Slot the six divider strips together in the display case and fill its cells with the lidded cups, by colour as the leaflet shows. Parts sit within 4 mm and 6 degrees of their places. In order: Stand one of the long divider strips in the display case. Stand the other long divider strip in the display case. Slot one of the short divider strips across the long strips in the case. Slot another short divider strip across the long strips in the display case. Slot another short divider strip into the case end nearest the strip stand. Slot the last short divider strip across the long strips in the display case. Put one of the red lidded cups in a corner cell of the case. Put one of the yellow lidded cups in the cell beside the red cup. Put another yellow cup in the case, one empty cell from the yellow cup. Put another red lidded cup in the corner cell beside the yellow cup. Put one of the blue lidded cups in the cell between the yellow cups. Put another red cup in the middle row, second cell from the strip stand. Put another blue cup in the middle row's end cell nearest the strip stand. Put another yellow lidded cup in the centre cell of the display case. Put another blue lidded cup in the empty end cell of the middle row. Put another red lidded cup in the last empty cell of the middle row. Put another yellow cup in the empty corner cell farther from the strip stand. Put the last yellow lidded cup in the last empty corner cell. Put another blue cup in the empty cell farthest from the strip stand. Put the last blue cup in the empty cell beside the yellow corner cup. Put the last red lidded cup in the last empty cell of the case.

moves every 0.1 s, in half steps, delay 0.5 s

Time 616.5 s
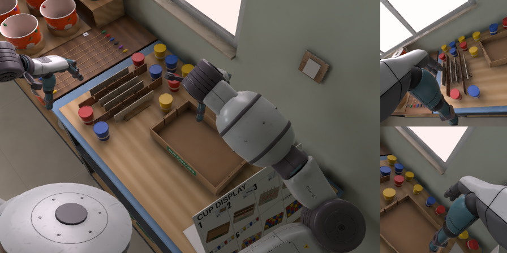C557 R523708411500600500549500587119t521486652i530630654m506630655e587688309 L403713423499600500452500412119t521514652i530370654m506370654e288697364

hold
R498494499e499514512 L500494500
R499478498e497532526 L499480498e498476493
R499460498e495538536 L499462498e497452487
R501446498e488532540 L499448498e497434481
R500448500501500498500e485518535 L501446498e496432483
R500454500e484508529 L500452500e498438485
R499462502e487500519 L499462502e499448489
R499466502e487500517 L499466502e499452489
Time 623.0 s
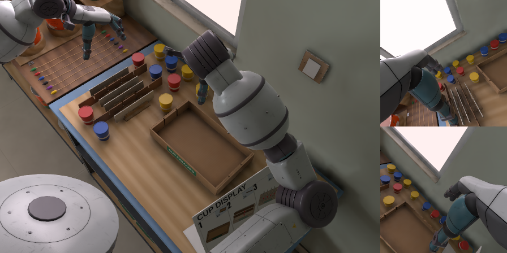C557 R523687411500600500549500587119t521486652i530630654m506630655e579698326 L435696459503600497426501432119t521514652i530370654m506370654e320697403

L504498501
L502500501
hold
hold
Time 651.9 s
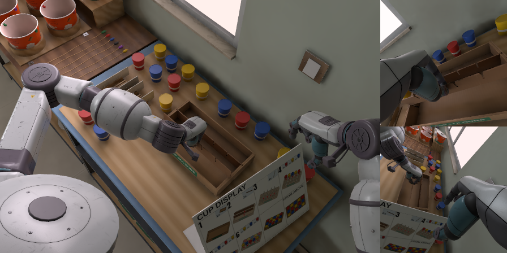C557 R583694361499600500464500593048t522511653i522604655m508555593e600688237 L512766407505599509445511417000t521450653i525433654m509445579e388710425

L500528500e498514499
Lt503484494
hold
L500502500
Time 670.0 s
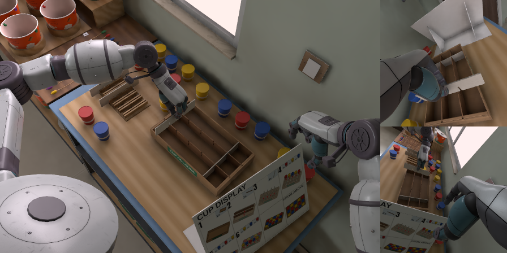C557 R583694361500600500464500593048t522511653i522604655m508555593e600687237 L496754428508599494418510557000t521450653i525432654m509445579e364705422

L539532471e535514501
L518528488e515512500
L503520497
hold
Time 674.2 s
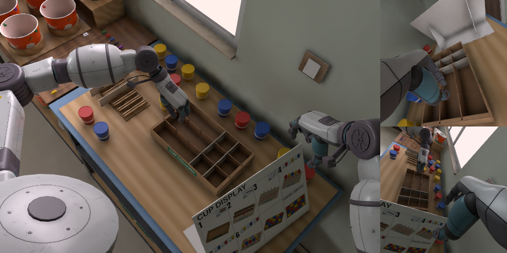C557 R583694361499600500464500593048t522511653i522604655m508555593e600687237 L493759431510599494418511556002t521458653i524425655m509446591e363708422

L412500568502502501500e464500487
L410502568e468502488
L410500570e472498489
L410500570e479496493
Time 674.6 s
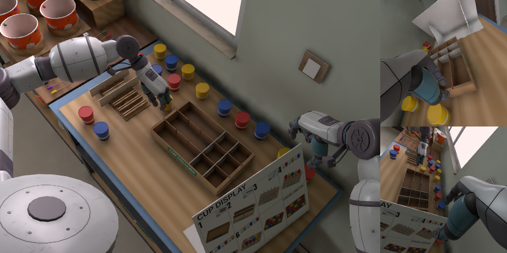C557 R583694361499600500464500593048t522511653i522604655m508555593e600688237 L475759445509599493418511556002t521458653i524425655m508445593e352708419

L412506568499502502500e487498495
L415512567e491500496
L422526560
L436538549
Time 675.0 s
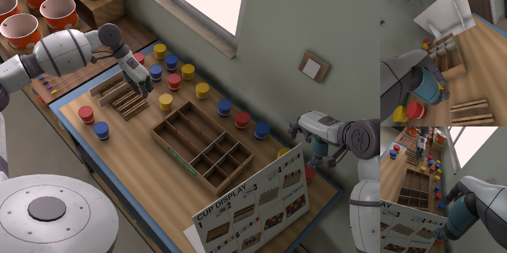C557 R583694361499600500464500593048t522511653i522604655m508555593e600687237 L457759459510599494419511557002t521458653i524425655m508445593e344708416

L461544531
L482542514501502502500
L497528503
L500512500501500502500
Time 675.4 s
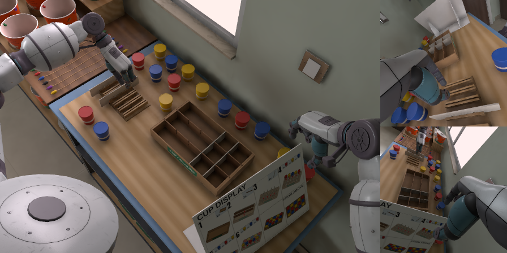C557 R583694361500600500464500593048t522511653i522604655m508555593e600687237 L439760473510599494419512558002t521458653i524425655m508445593e340708414

hold
hold
L500516500
L500534500
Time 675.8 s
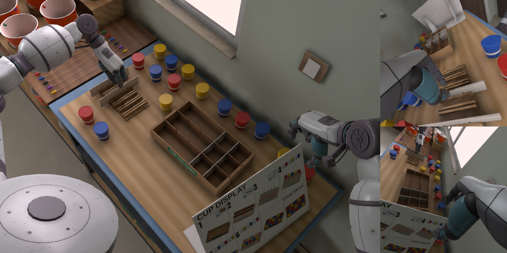C557 R583694361500600500464500593048t522511653i522604655m508555593e600688237 L431769478509599493420511558002t521458653i524425655m508445593e340711414

L500538500e501508498
L500528500
hold
hold
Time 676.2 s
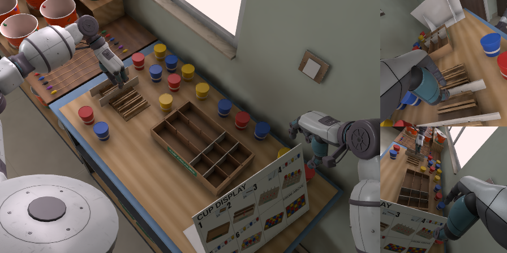C557 R583694361500600500464500593048t522511653i522604655m508555593e600688237 L432769478508599494419510558002t521458653i524425655m508445593e340712414

hold
L502500501
hold
hold
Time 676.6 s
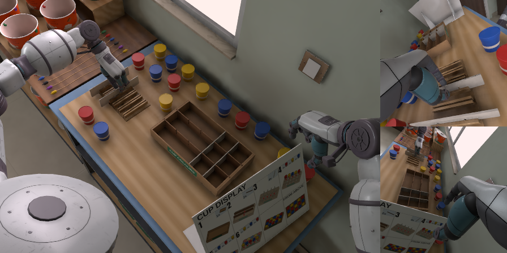C557 R583694361500600500464500593048t522511653i522604655m508555593e600687237 L431776478508599494419510558002t521458653i524425655m508445593e340713414

Lt500499500i500501500
Lt500496500i500504500
hold
Lt500496500i501504500
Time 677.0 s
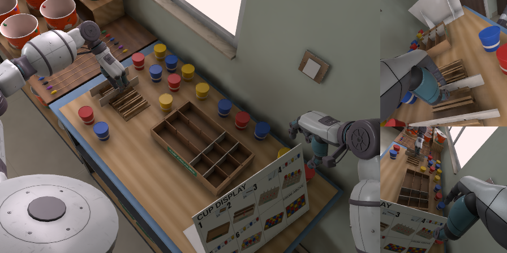C557 R583694361500600500464500593048t522511653i522604655m508555593e600687237 L432776478508599494419510558002t521458653i524425655m508445593e341714414

Lt500496500i501504500
Li501504500
Lt500496500i500505500
Lt500499499i500502499
Lt501494498i501507497m501500497
Lt501488496i502511495m501501496
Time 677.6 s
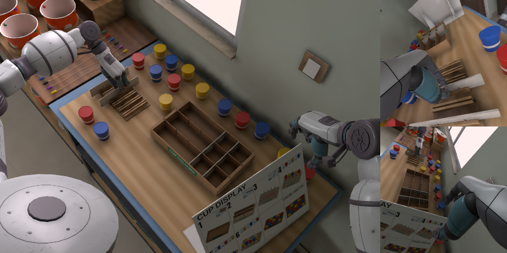C557 R583694361500600500464500593048t522511653i522604655m508555593e600687237 L432776478508599494419510558000t521454653i524429655m508445593e341714414

L500496500t501487495i502512495m500500496
L500476500m500500496
L501448498t502488496i502512496m500500496
L503416497m500500496
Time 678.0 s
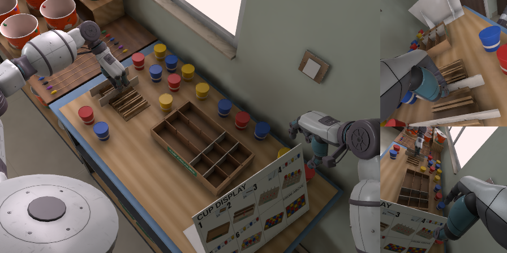C557 R583694361500600500464500593048t522511653i522604655m508555593e600687237 L432776478508599494419510558000t521452653i525432655m508445593e341714414

L511400490500498500500m500500496e494460500
L542416472e503464505
L573448449m500500496e507480504
L595480436e518492509
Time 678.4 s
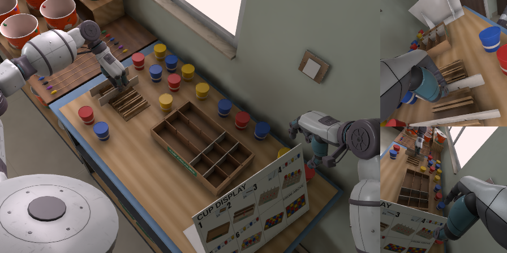C557 R583694361500600500464500593048t522511653i522604655m508555593e600687237 L432774478508599494419510558000t521451652i525433654m509445588e341713414

L598492434
L599498435498498499500m500499498
L599498435e532500512
L598500432e536500513
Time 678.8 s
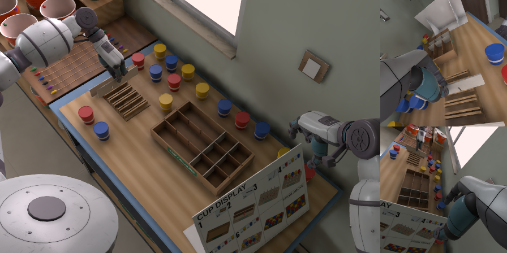C557 R582694361500600500464500593048t522511653i522604655m508555593e600687237 L435757476509599495419510557000t521451652i525433654m509445583e339707414

L598500432501498498500e538500514
L598502432e544500515
L599500435e546502514
L598502434e556498516
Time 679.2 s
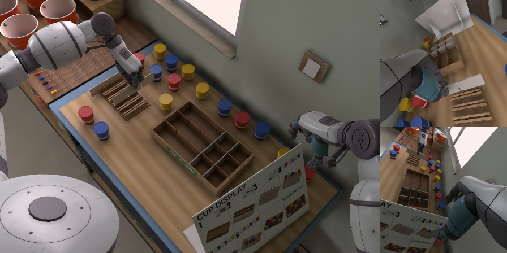C557 R583694361499600500464500593048t522511653i522604655m508555593e600688237 L454754463508600494419510557000t521451652i525433655m509445580e344706416

L598504434e556500515
L590510439501498498500e553504512
L578516448e549506511
L551526464
